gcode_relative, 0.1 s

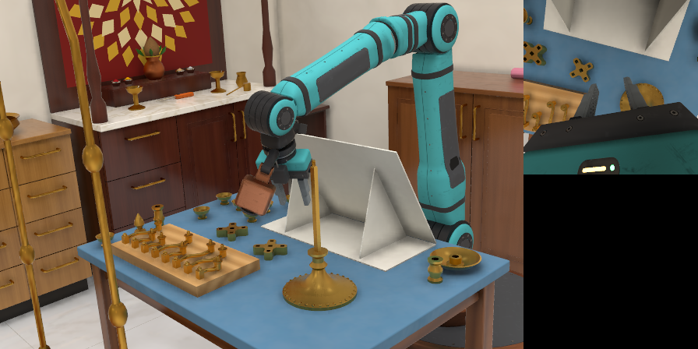R 556 190 165, -27 -24 -93, -77 64 6, 46. Base. Camera 1002 1486 642, -27 -92 -29, -95 30 -7

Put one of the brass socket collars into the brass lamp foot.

G91 G1 X10.0 Y-8.0 Z-17.8 A-1.3 B0.3 C2.2 S45.9
